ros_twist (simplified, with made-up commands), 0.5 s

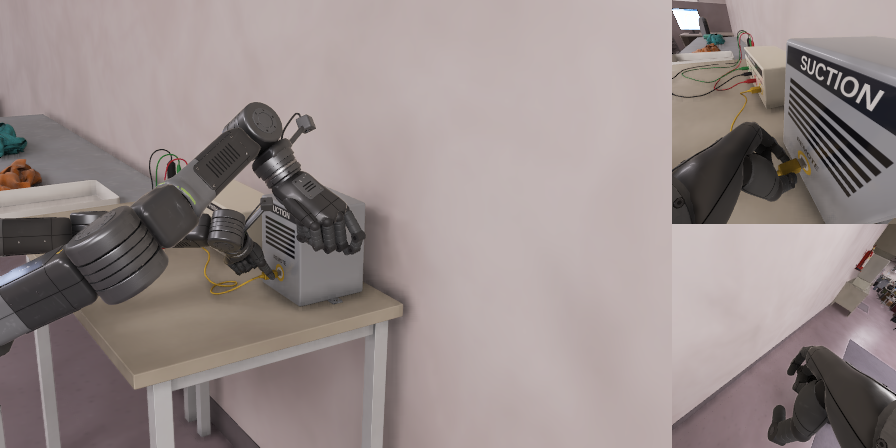R 558 -402 295, 25 9 -96, 34 -94 0, 29, tips 15 16 107, 16 78 107, 7 44 74, -10 40 66, -22 39 59. L 709 101 61, 60 -7 -80, -10 -99 1, 6, tips 16 -31 125, 16 -60 126, 6 -45 65, -10 -42 58, -21 -41 53. Base. Camera -56 -1349 702, 52 80 -31, 84 -54 2

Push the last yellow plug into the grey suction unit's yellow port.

right_twist: {linear: {x: 0.000, y: 0.000, z: 0.000}, angular: {x: 0.00, y: 0.00, z: 0.00}}
right_gripper: {position: 0.030}
right_thumb: {thumb_x: 0.000, thumb_y: 0.000, thumb_z: 0.000}
right_index: {index_x: 0.000, index_y: 0.000, index_z: 0.000}
right_middle: {middle_x: 0.000, middle_y: 0.000, middle_z: 0.000}
right_ring: {ring_x: 0.000, ring_y: 0.000, ring_z: 0.000}
right_little: {little_x: 0.000, little_y: 0.000, little_z: 0.000}
left_twist: {linear: {x: 0.007, y: 0.000, z: 0.000}, angular: {x: 0.00, y: 0.00, z: 0.00}}
left_gripper: {position: 0.000}
left_thumb: {thumb_x: 0.007, thumb_y: -0.054, thumb_z: -0.032}
left_index: {index_x: 0.013, index_y: 0.052, index_z: -0.038}
left_middle: {middle_x: 0.000, middle_y: -0.001, middle_z: -0.004}
left_ring: {ring_x: 0.000, ring_y: -0.001, ring_z: -0.003}
left_little: {little_x: -0.001, little_y: -0.002, little_z: -0.004}
cmd_vel: {linear: {x: 0.000, y: 0.000}, angular: {z: 0.000}}
